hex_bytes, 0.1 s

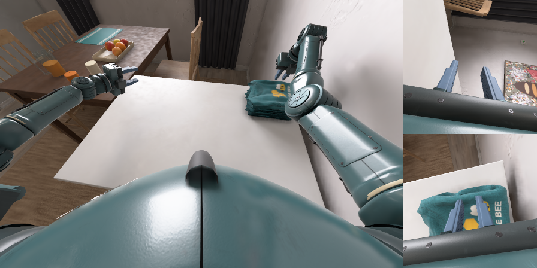R 375 375 603, 7 92 38, 99 -1 -15, 23. L -300 353 583, 51 25 82, 25 -96 14, 43. Base. Head 0 54. Camera 1286, 0 81 58, 100 0 0

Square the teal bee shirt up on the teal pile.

8267F780B80381B800D198008008008008008009C8800800800800800
